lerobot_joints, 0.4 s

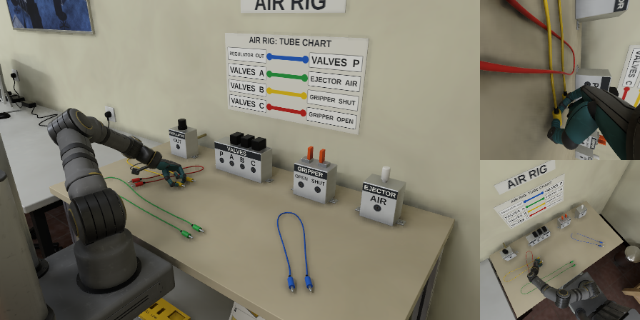R joints -75 52 -42 88 -27 51 52, 487 207 4, -3 -66 -76, 100 -4 0, 4, tips 14 26 91, 17 47 93, 5 37 55. Torso joints 508. Base. Camera -294 -699 602, 71 58 -40, 62 -78 -3
{"j1.pos": -74.6, "j2.pos": 52.2, "j3.pos": -41.8, "j4.pos": 88.0, "j5.pos": -27.5, "j6.pos": 50.8, "j7.pos": 52.1, "grip.pos": 5, "thumb_x.pos": 14.3, "thumb_y.pos": 25.5, "thumb_z.pos": 91.0, "index_x.pos": 16.9, "index_y.pos": 46.6, "index_z.pos": 92.8, "middle_x.pos": 5.5, "middle_y.pos": 36.9, "middle_z.pos": 54.9, "t1.pos": 508.0, "forward.pos": 0.0, "left.pos": 0.0, "turn_left.pos": 0.0}

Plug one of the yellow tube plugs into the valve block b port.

{"j1.pos": -76.1, "j2.pos": 45.6, "j3.pos": -44.0, "j4.pos": 92.4, "j5.pos": -31.0, "j6.pos": 47.8, "j7.pos": 48.0, "grip.pos": 0, "thumb_x.pos": 16.1, "thumb_y.pos": 40.0, "thumb_z.pos": 83.4, "index_x.pos": 18.8, "index_y.pos": 30.1, "index_z.pos": 81.3, "middle_x.pos": 5.5, "middle_y.pos": 38.0, "middle_z.pos": 52.6, "t1.pos": 508.0, "forward.pos": 0.1, "left.pos": -0.1, "turn_left.pos": 0.0}
